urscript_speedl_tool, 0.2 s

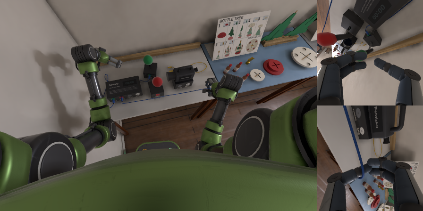R 312 714 421, -10 70 71, -10 -72 69, 0, tips 0 -5 128, 12 3 130, -12 3 130. L -237 618 521, 56 77 30, -68 23 69, 14, tips 0 17 129, 12 -15 131, -12 -14 131. Base. Camera 894, 0 93 37, 100 0 0

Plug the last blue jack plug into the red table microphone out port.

speedl(in_tool([-0.016, 0.022, 0.039, 0.05, 0.06, -0.05]), a=5) # right
rq_move(255) # right
set_thumb([0.000, 0.000, 0.000]) # right
set_index([0.000, 0.000, 0.000]) # right
set_middle([0.000, 0.000, 0.000]) # right
speedl(in_tool([0.000, 0.000, 0.000, 0.00, 0.00, 0.00]), a=5) # left
rq_move(226) # left
set_thumb([0.000, 0.000, 0.000]) # left
set_index([0.000, 0.000, 0.000]) # left
set_middle([0.000, 0.000, 0.000]) # left
set_base([0.000, 0.000, 0.00])
